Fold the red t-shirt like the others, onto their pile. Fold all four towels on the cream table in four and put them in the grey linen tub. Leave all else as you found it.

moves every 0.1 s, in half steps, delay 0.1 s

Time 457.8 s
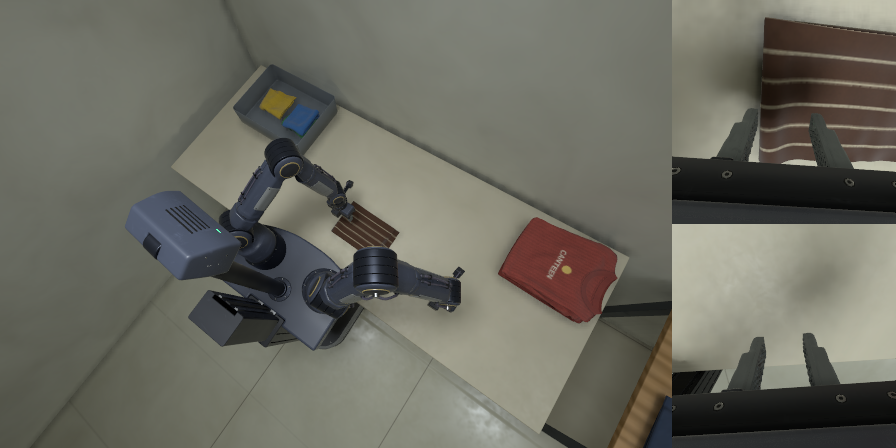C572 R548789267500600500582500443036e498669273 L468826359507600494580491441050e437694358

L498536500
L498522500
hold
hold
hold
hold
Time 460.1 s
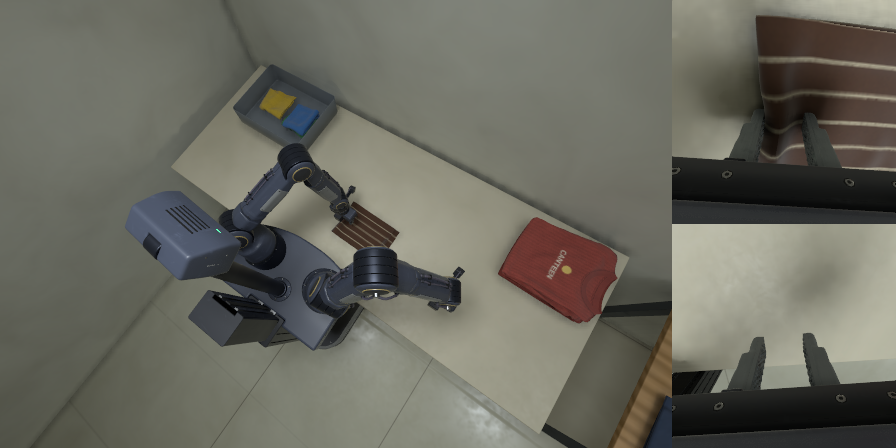C572 R548789267500600500582500443036e498669273 L469835358507600494580491441036e443702359

L508502492500500500490
hold
L502502496500500498493
hold
hold
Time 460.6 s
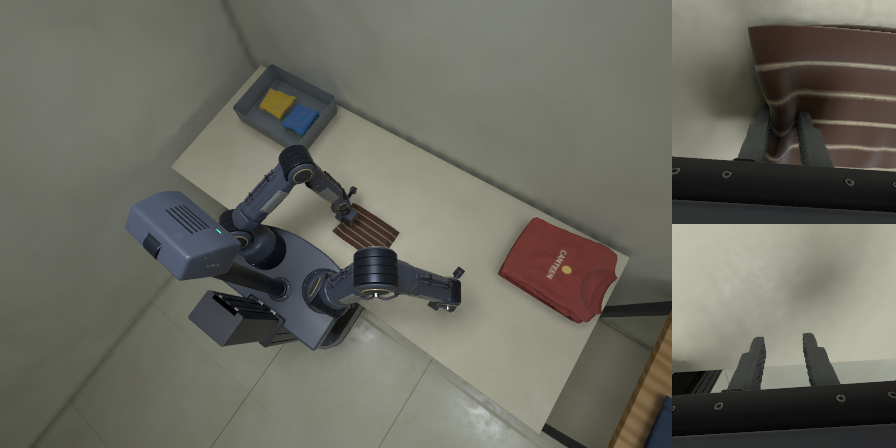C572 R548789267500600500582500443036e498669273 L470836357507600494580491441026e444702358

L498502498500500500490
hold
L496502500500500500508
hold
hold
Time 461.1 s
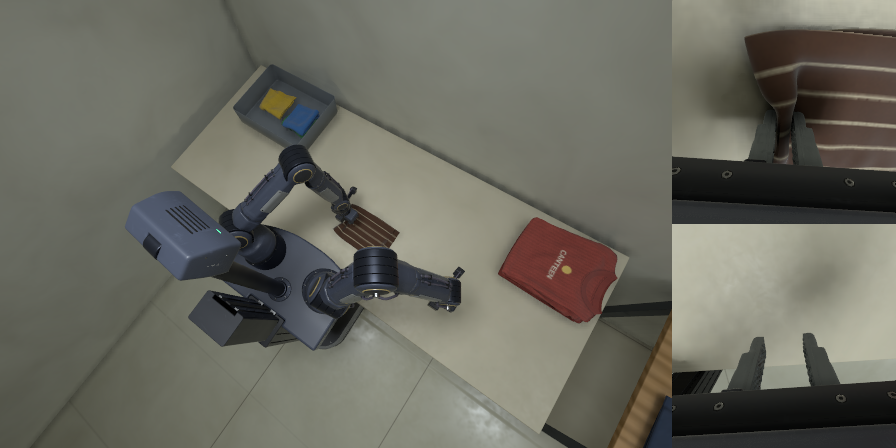C572 R548789267500600500582500443036e498669273 L471835357508600494580490441014e444702358

hold
hold
L498502500500500502493
L498504500
L498504498500500500500
L498504500500500500504
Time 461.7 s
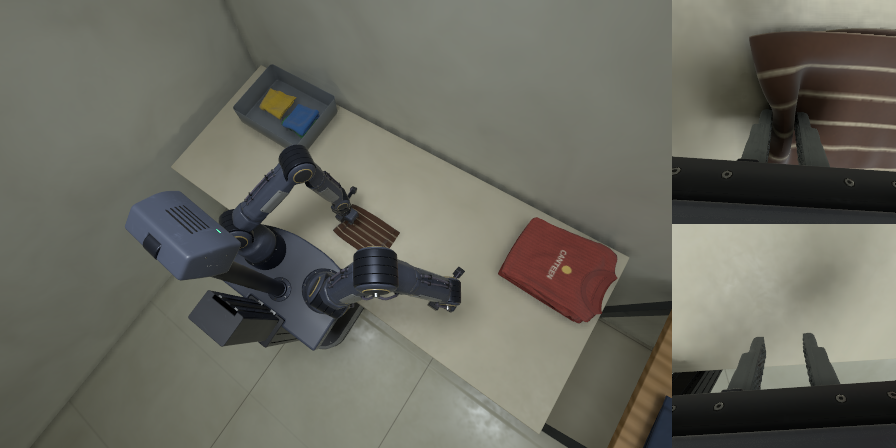C572 R548789267500600500582500443036e498669273 L471836357507600494580491441022e444702358

hold
L496504500500500500494
hold
hold
L496504500502500500504
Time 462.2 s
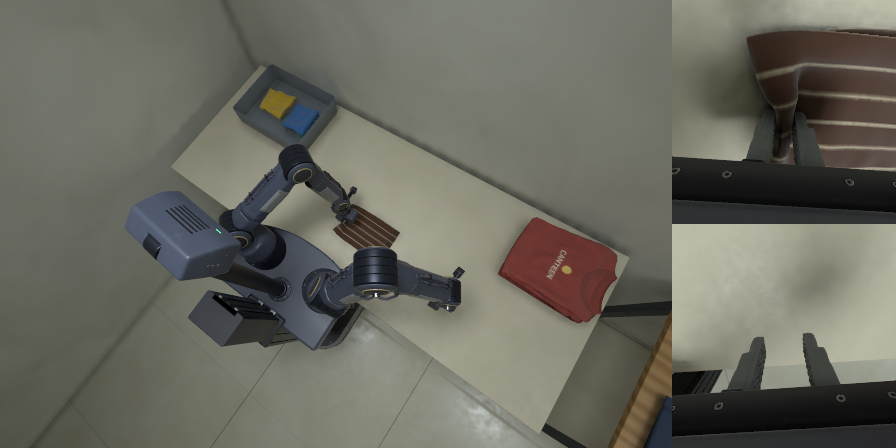C572 R548789267500600500582500443036e498669273 L471836357508600494580490441016e444702358

hold
L494506500500500502497
L494506500500500502500
hold
L494504500
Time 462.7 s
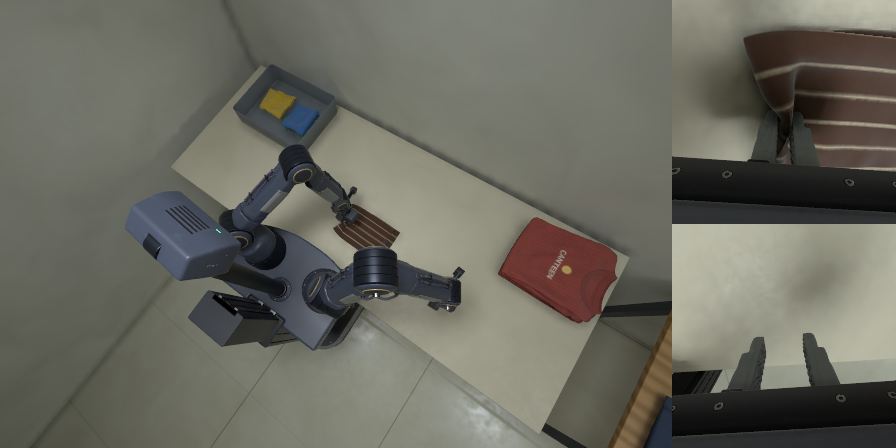C572 R548789267500600500582500443036e498669273 L471835357508600494580490441011e444702358

hold
L496506500500500500497
hold
hold
L498504500
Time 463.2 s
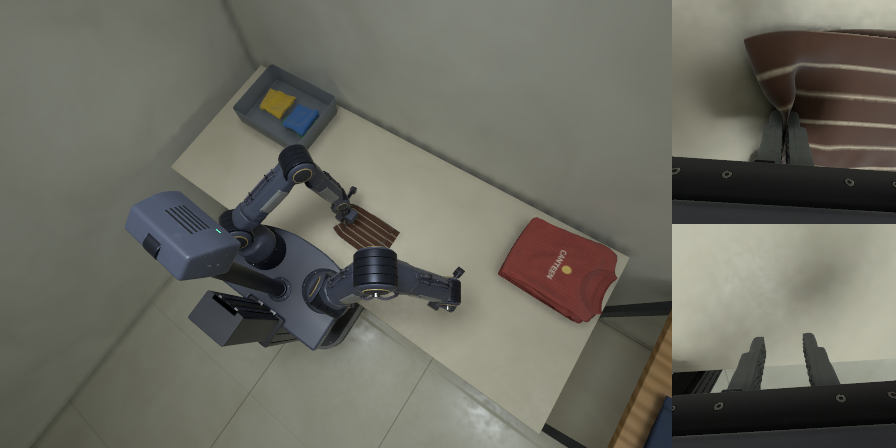C572 R548789267500600500582500443036e498669273 L471835357508600494580490441004e444702358

L500504498
L502504496500500500504
L504502496
L504502496
hold
hold
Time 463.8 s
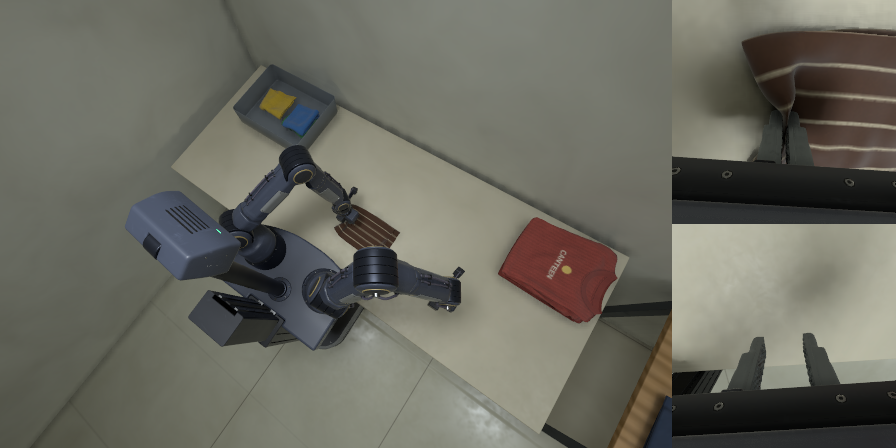C572 R548789267500600500582500443036e498669273 L472835357507600494580490441004e444702357

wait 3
L502496494
L508488490
L516478486502500500500
L518470484
L520466484
